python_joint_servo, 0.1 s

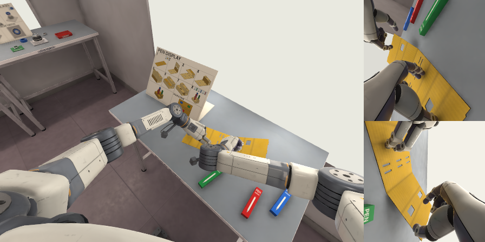R joints 57 15 -97 91 5 -104 60, 530 -100 939, 14 -70 -70, 99 13 6, 29, tips 15 17 124, 15 80 126, 7 43 74, -10 41 66, -22 39 59. L joints 47 20 -60 51 99 -57 -117, 616 78 865, 39 -21 -90, 40 92 -4, 88, tips 11 5 124, 22 -99 125, 7 -98 126, -10 -41 65, -21 -40 58. Torso joints 849. Camera 118 23 1559, 63 19 -75, 29 -96 0
right.servo_j([0.988, 0.256, -1.698, 1.582, 0.082, -1.820, 1.039])
right.gripper.move(0.029)
right.move_thumb(0.015, 0.017, 0.124)
right.move_index(0.015, 0.080, 0.126)
right.move_middle(0.007, 0.043, 0.074)
right.move_ring(-0.010, 0.041, 0.066)
right.move_little(-0.022, 0.039, 0.059)
left.servo_j([0.826, 0.351, -1.039, 0.890, 1.726, -1.000, -2.047])
left.gripper.move(0.088)
left.move_thumb(0.011, 0.005, 0.124)
left.move_index(0.022, -0.099, 0.125)
left.move_middle(0.007, -0.098, 0.126)
left.move_ring(-0.010, -0.041, 0.065)
left.move_little(-0.021, -0.040, 0.058)
torso.move(0.849)

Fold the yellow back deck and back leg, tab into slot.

right.servo_j([1.002, 0.358, -1.758, 1.710, 0.015, -1.718, 1.027])
right.gripper.move(0.019)
right.move_thumb(0.015, 0.021, 0.124)
right.move_index(0.015, 0.071, 0.126)
right.move_middle(0.007, 0.043, 0.075)
right.move_little(-0.021, 0.039, 0.059)
left.servo_j([0.828, 0.309, -1.039, 0.802, 1.730, -1.002, -2.096])
left.gripper.move(0.087)
left.move_thumb(0.015, 0.004, 0.125)
left.move_index(0.024, -0.098, 0.125)
torso.move(0.848)
